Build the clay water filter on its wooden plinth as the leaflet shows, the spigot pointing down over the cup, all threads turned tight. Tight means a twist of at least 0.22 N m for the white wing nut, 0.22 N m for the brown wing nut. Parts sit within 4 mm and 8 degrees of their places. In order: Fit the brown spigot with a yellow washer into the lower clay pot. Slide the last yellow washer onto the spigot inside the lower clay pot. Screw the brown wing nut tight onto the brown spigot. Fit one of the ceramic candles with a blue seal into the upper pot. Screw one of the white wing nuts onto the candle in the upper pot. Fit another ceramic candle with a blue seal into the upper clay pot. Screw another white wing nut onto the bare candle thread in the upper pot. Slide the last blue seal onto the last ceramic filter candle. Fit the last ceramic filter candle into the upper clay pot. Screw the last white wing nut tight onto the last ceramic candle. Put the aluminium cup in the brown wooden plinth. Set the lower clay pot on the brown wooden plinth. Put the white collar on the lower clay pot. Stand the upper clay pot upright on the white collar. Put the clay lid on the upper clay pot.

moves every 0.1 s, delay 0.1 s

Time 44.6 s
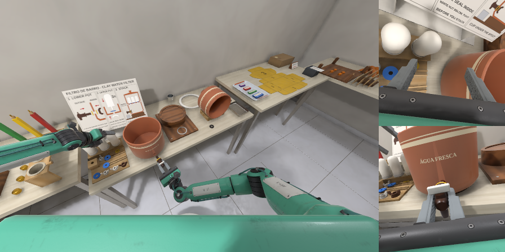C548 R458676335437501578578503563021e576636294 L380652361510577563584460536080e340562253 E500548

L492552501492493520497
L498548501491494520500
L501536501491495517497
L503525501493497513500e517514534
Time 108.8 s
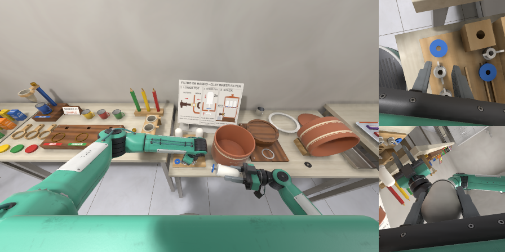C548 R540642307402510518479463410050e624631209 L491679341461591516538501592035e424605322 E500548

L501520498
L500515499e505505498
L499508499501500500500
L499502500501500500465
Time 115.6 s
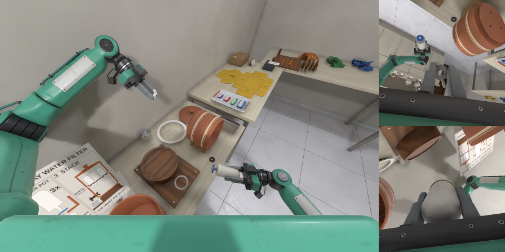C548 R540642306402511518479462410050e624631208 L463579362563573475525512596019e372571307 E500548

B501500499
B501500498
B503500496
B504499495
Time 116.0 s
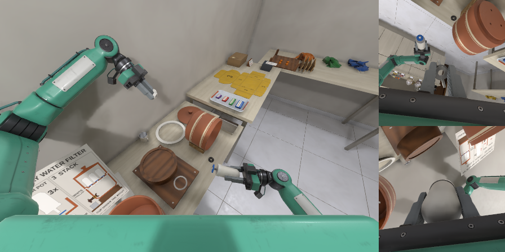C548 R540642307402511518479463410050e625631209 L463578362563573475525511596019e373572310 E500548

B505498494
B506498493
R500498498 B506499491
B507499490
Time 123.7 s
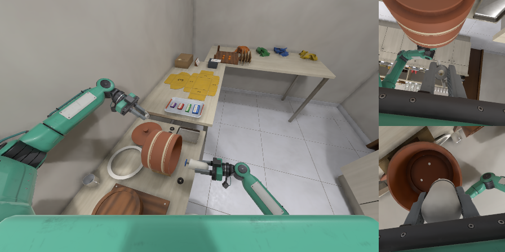C548 R509657321402513518478463410050e603648230 L446611365577558473532502595019e366591295 E500548

R450523520500501498500 L479555488504499493500
R457520518500501498500 L485555481504499494500
R463516515499501498500 L488555477503499495500
R473512511499500498500 L491554476502498496500
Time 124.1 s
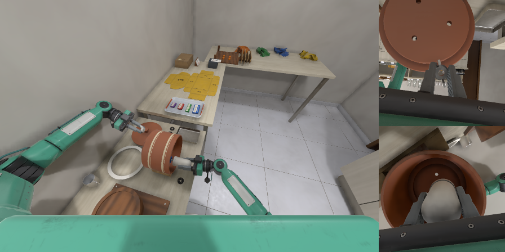C548 R485668331403516519477463410050e587654241 L435638361584549477530492595019e364600285 E500548

R482508507 L492554476503498497500
R491504504 L492550478503499497500e502516485
L492543482502499498500
L493535487502499499500
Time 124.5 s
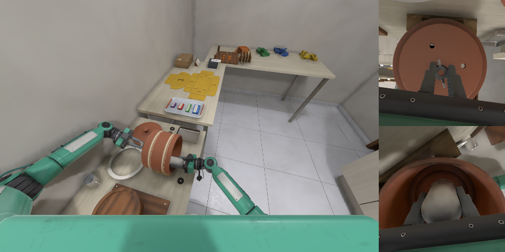C548 R476672335403518518476462411050e580655246 L431661352588544481527487595019e363608276 E500548

L495525492501499499500
L498513496
L500504498500500500500
L501499499
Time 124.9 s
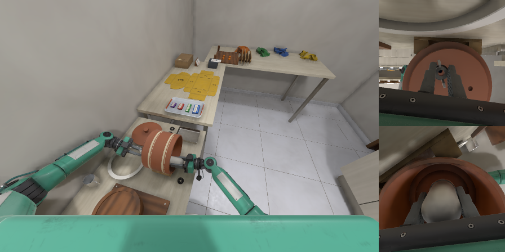C548 R476672335403518518476462411050e580655247 L429673349589543483526485595019e365613274 E500548

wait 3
R502498499
R503499499 L503498500
R503499499
hold
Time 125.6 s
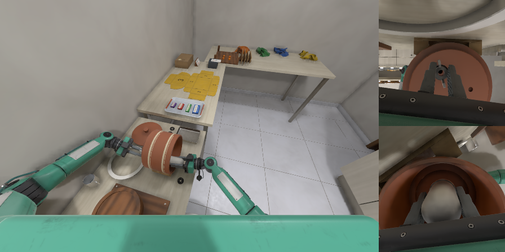C548 R477672335403518518476462411050e580655246 L429673349589543483526485595019e365613274 E500548

hold
R485499505
R470500510
R465499511501501499500
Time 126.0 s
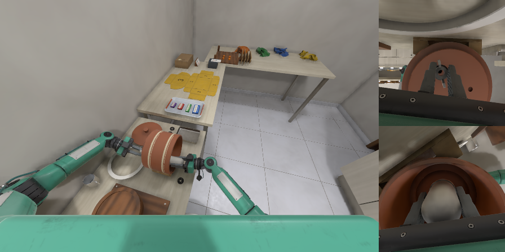C548 R475673336403518518476462411050e578655248 L429673349589543483526485595019e365613274 E500548

R469500509
R476499507
R483499504
R490498502
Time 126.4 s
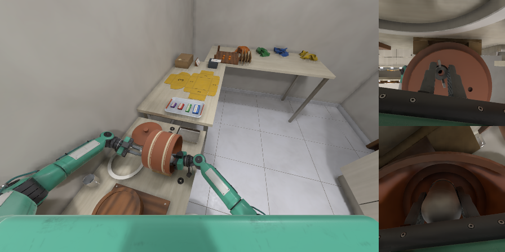C548 R462673340404519519475463411050e568655254 L429673349589543483526485595019e366613274 E500548

R494498501
R496498501
R497499501
hold
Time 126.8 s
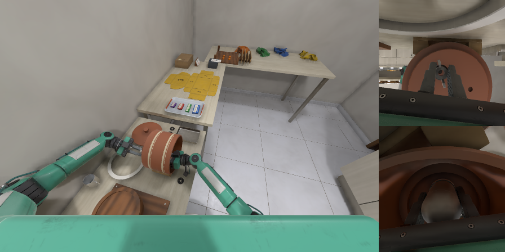C548 R457673341404519519475463411050e565655255 L429673349589543483526485595019e365613274 E500548

hold
R496499501
R491498502
R489498503
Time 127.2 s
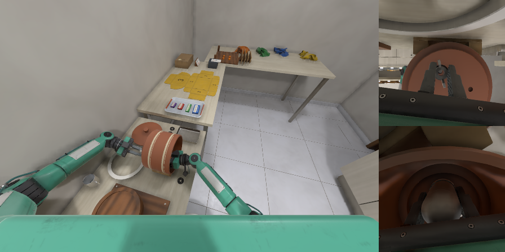C548 R456673342404519519475463410050e564655256 L429673349589543483526485595019e365613274 E500548

R490498502
R494498501
hold
hold
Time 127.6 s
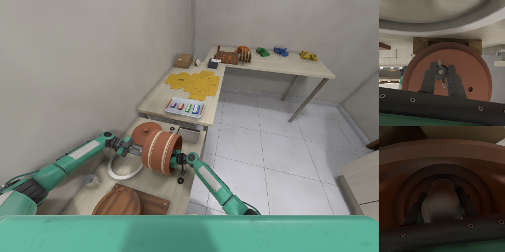C548 R453673342404519519475463410050e561654258 L429673349589543483526485595019e365613274 E500548

L508497498
L516496496499500500500
R499498500 L517496495498500501500
L514498496
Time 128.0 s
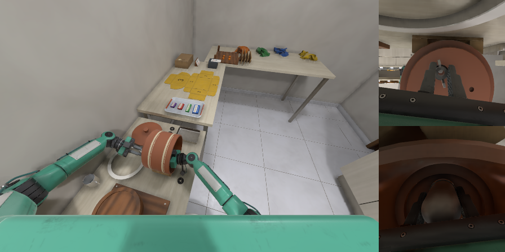C548 R453673342404519519475463410050e561654258 L431672349589543482526485595019e366613274 E500548

L510498497
L508499498
L506499498
L507499498
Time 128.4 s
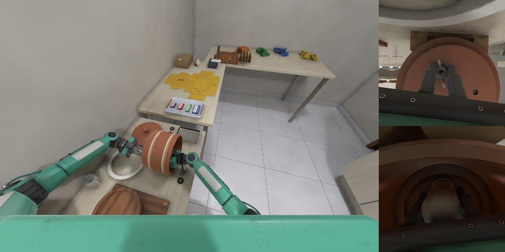C548 R453673343404519519475463410050e561654258 L436672347588543482526487596019e366614274 E500548

hold
hold
L505500498
L504501499499500499500
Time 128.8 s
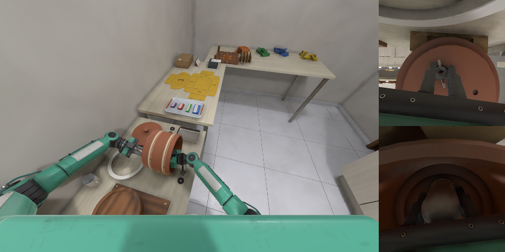C548 R453673343404519519475463411050e562654258 L437672347588544482526487596019e366613273 E500548

L504501499494500501500
L504500500490500503500
L504498500498501501500
L504497500507500498500
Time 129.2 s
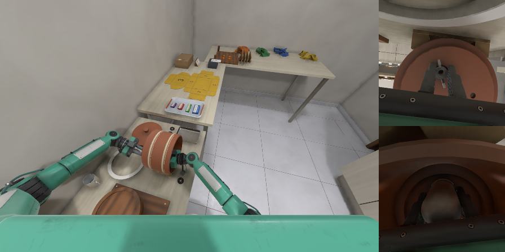C548 R453673343404519519475463410050e561654258 L437672347587544478526496596019e367614276 E500548

L503496498502499499500
L503496496493500501500
L503498497498501500500e500497503
L503500497506500498500
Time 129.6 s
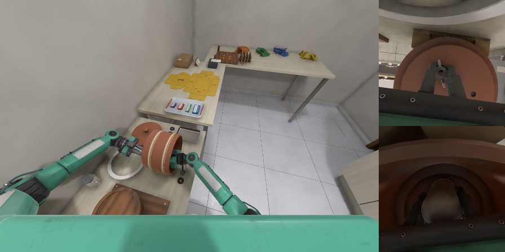C548 R453673343404519519475463410050e562654258 L437671347587544479526495596019e366613275 E500548

L503501496502500499500
L503501496493501501500
L505501498498501500500
L507501500508501498500
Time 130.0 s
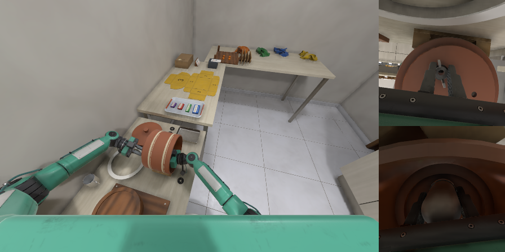C548 R453673343404519519475463410050e562654258 L437672347588543478526496596019e366613275 E500548

L508500499508500498500
L508499498
hold
L508499498
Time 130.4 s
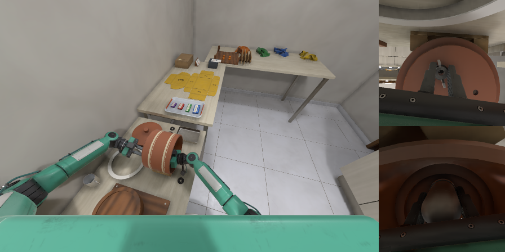C548 R454673343404519519475463411050e562654258 L437672347588544482526487596019e366613274 E500548

hold
hold
L505501499
L503502499
L503502500494500502500
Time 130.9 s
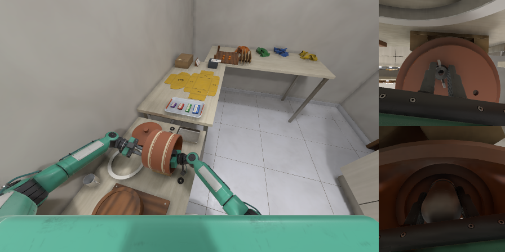C548 R454673343404519519475463411050e562654258 L437672347588543482526487596019e366613274 E500548

R497498500 L503500500490500503500
L502497501498500501500
L501496501507500499500
L500495500502500499500
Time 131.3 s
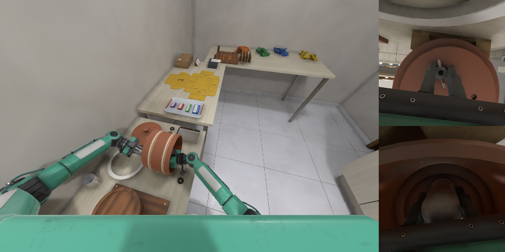C548 R453673343404519519475463411050e561654258 L438672347587544479527493596019e367613276 E500548

L499495498493499501500
L500497497498499500500
L500498497507500498500
L499499496502501499500
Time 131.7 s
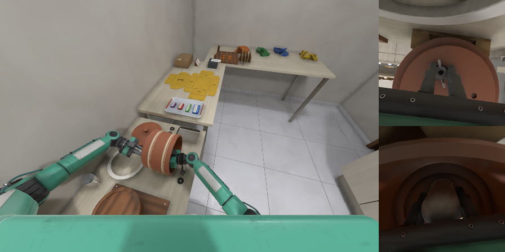C548 R453673342403518519476463410050e561654257 L437672347588544480526493596019e366613275 E500548

L500501496493501501500
L501501498498501500500
L503500500508500498500
L503499500509500498500
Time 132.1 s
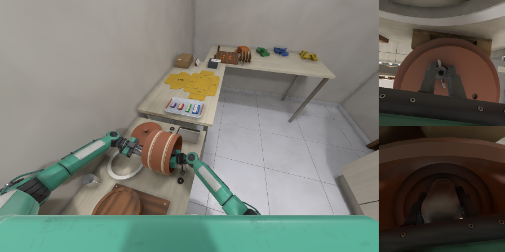C548 R453673342404518519475463410050e561654258 L437672347588543479526494596019e366614275 E500548

L503498499
hold
hold
L502499499507500498500
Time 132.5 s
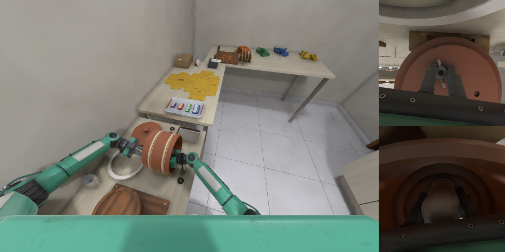C548 R453673342404518519475463410050e561654258 L438672347588543482526487596019e366614273 E500548

L502499500514500496500e497501493
L501499499516500495500
L501498499516501496500
L501498499517501496500
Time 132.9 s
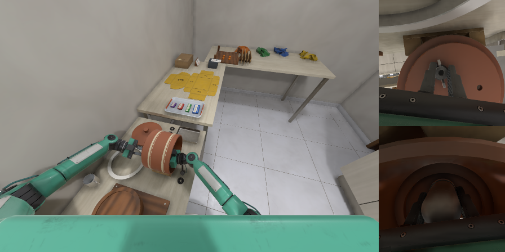C548 R453673343404519519475463410050e561654258 L438672347590541489525471592019e365614270 E500548

L501498499516500496500
L500499499510500497500
L499499499
L498499499
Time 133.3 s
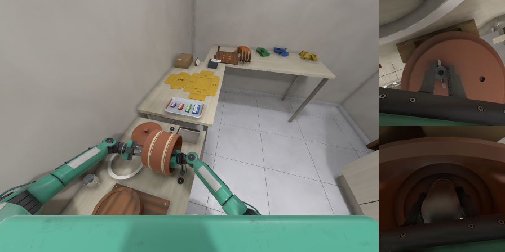C548 R453673343404519519475463410050e561654258 L438672348593538498522450584019e364616266 E500548

L497499500
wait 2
L498499499500500501527
L499499498
L498499494500501499500
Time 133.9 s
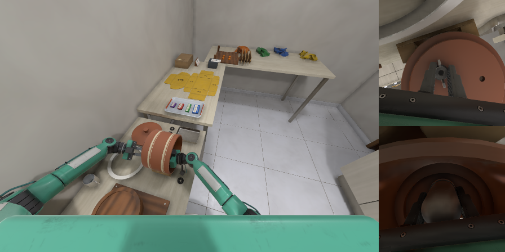C548 R452673343404519519475463410050e561654258 L438672348593538497522450584019e364617266 E500548

L497498490499501498500
L496493490496501500500
L498487491492500502500
L498487489491500503500
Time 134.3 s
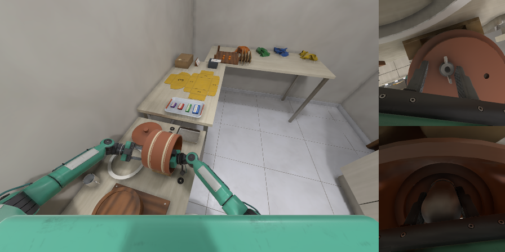C548 R453673343404519519475463410050e561654258 L437671345593537496523452584046e363615264 E500548

L497491485490500503500
L496496484490500502500
L496500484490500502500
L497505485490500503500
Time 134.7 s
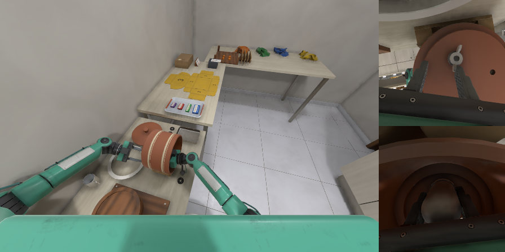C548 R453673343404519519475463410050e561654258 L435667340591540490524466591047e359611263 E500548

L498509488490501503500
L500511494491501502500
L501511499491500502500
L501511501490500503500
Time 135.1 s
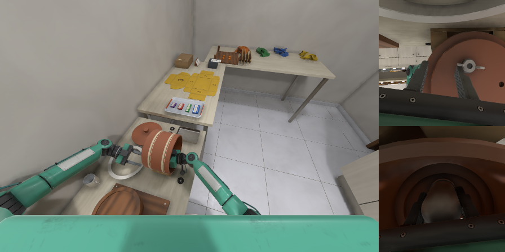C548 R453673343404519520475463410050e561654258 L434670335590541484526480595046e359611263 E500548

L502511501490500504500
L503510504490500503500
L504507509491500503500
L505503512491500503500
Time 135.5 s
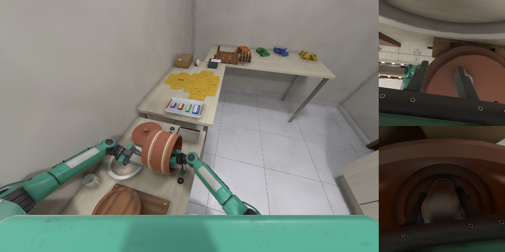C548 R453673343404519519475463410050e561654258 L434675336588542478526496596046e362613268 E500548

L505499514491500503500
L505494515494500502500
L505490514
L504486509e500494508
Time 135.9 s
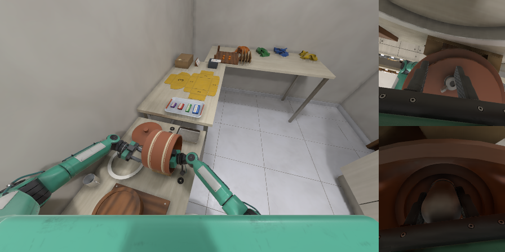C548 R453673343404519520474463411050e561654258 L436676342587542472527508596045e367614275 E500548

L503483504
L503481502
L503480501
L501479497
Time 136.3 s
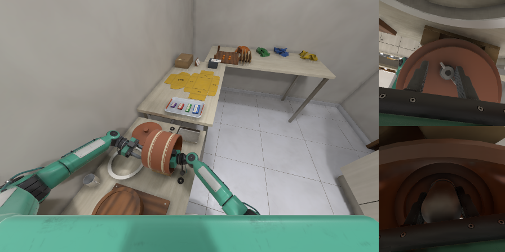C548 R453673343404518520475463411050e561654257 L437671344586542472526509596046e366612277 E500548

L498485490
L496490485
L496496482
L496502482
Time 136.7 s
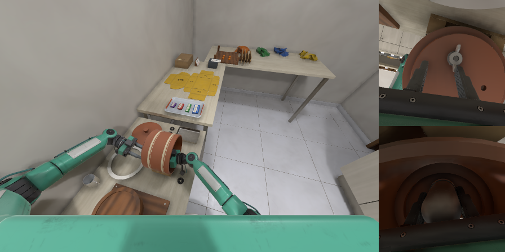C548 R452673343404518519475463410050e561654258 L436664341586542473526508596047e362609273 E500548

L497508484
L498513489
L500515495
L501516497
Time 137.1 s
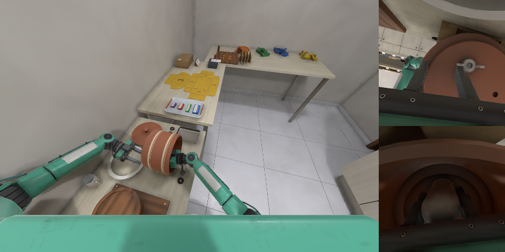C548 R453673343404519519475463410050e561654258 L435667335587542473526508596046e360609269 E500548

L501516498
L502515503
L504512509
L505507513
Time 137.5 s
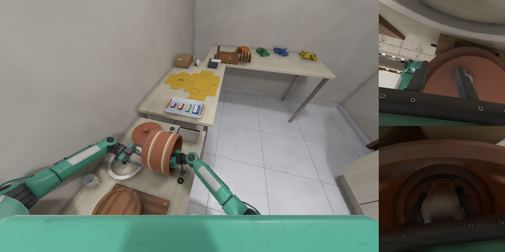C548 R453673343404519519475463411050e561654258 L435674336587542472526508596046e363612270 E500548

L506502516
L505496516
L505491514e505497513
L504486509
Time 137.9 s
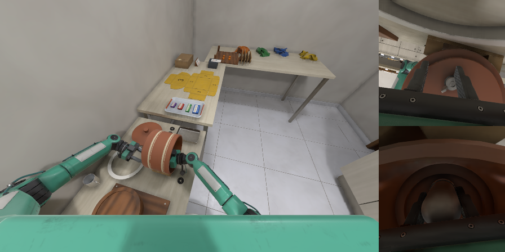C548 R453673343404519520474463411050e561654258 L437676342587542472527508596045e367615275 E500548

L503483504
L502480502
L502479502
L501480497
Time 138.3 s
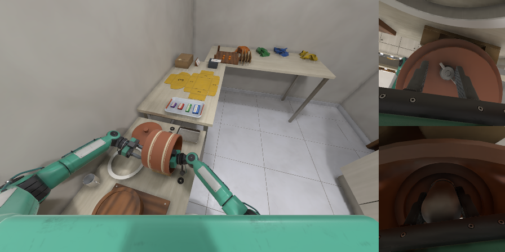C548 R453673343404518520474463411050e561654257 L437670344586542472527509596046e366612277 E500548

L498485489
L496490484
L496496482
L497501483497500501500
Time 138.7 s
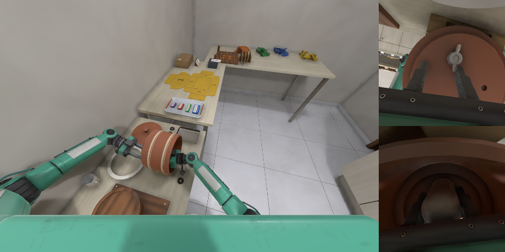C548 R452673342404518519475463410050e561654257 L437664341586542473526508596047e362609273 E500548

L497505485493500502500
L498509490491500502500
L500512494491500502500
L501512496492500503500
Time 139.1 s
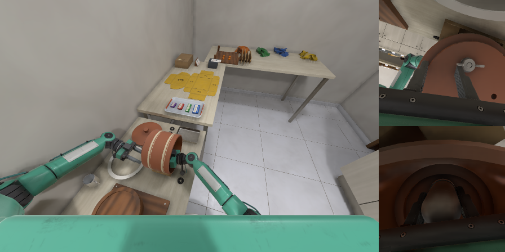C548 R452673343404519519475463410050e561654258 L435665336586542470526515595046e360608271 E500548

L501512496492501503500
L502511500491501502500
L503511505491500502500
L504508511492500503500
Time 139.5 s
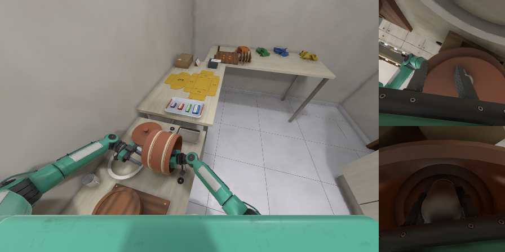C548 R453673343404519519475463411050e561654258 L435671335584540464526529592046e364611274 E500548

L505504513492500503500
L505498515492500503500
L506494515492499503500
L505489512492499503500
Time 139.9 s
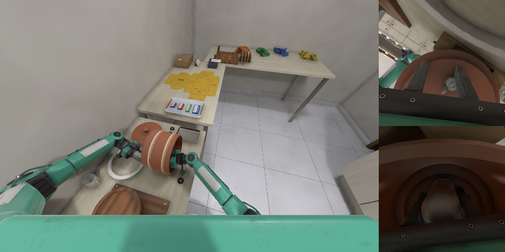C548 R453673343404519520474463411050e561654258 L436674340583538459525542587045e370613281 E500548

L504486508492500502487
L504492508
L505500508
L504501503
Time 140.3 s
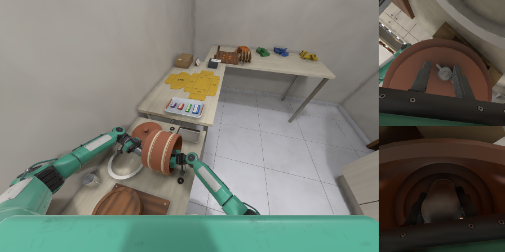C548 R452672342404518520475463411050e561654257 L438671344582536455523551583033e373613286 E500548

hold
hold
L501499500500500500467
hold
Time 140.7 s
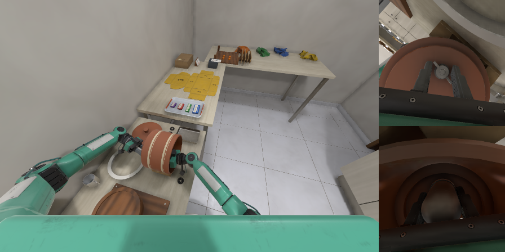C548 R452673343404519520475463411050e561654258 L438671345582536455523551583033e375613287 E500548

L501498499
hold
hold
hold
Le499493505
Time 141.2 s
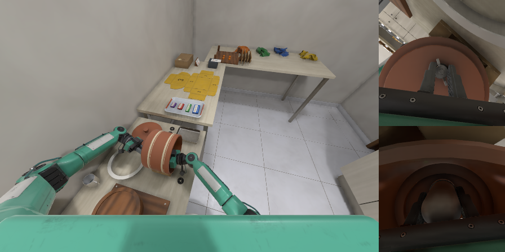C548 R452673342404519520475463411050e561654257 L439671345582536455523551583020e375613287 E500548

Le496487509
Le496484511
Le497483512
L500498499e499484512
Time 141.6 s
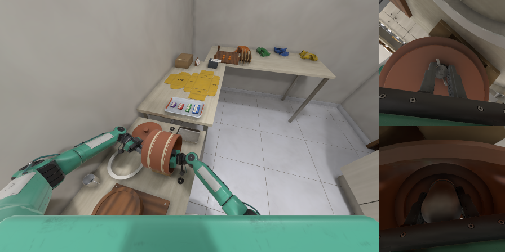C548 R452673342404518520475463411050e561654257 L439671345582536455523551583020e373609290 E500548

Le499484512
Le500483513
Le501485511
hold
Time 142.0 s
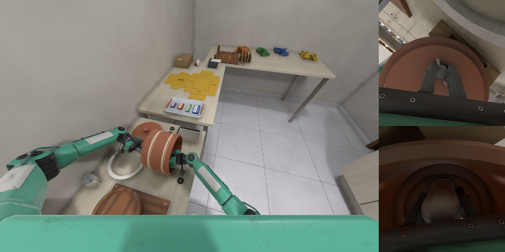C548 R452673342404519520475463411050e561654257 L439671345582536455523551583020e372601294 E500548

hold
L500498499508500498500
L500498500515500496500
L500499500518500496500
